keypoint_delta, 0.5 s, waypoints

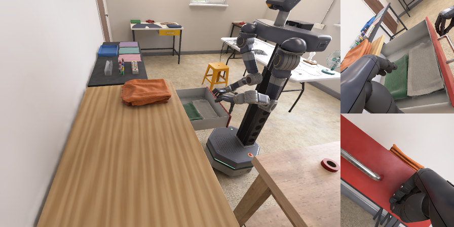R 432 813 1263, -64 71 -29, -64 -71 -29, 0, tips 14 41 124, 21 51 126, 4 50 125, -13 51 122, -28 53 110. L 400 644 907, -13 97 21, 49 24 -84, 96, tips 15 12 123, 21 -104 125, 4 -106 126, -12 -107 122, -28 -104 102. Base. Camera 1507, 2 62 78, 100 -4 0

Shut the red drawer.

R471500494500499500500499500t501502500i500497499m500500500r500500500l500501500 L501500500t500500500i500498500m500500500r500500500l499500500 B500500500
